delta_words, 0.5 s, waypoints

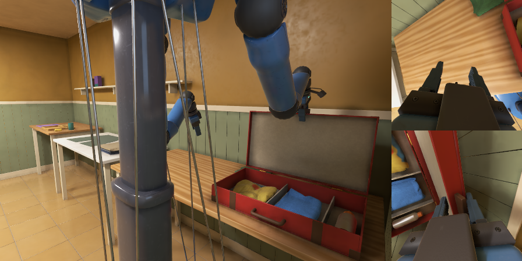R 554 93 1052, 29 90 32, 60 -43 68, 42. L 6 188 1191, 23 84 50, 32 42 -85, 60. Base. Camera 1308, 0 16 99, 100 0 0

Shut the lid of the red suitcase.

R left 24 near 27 tipaway 1 tipright 1 close 1 L near 1 B500500500
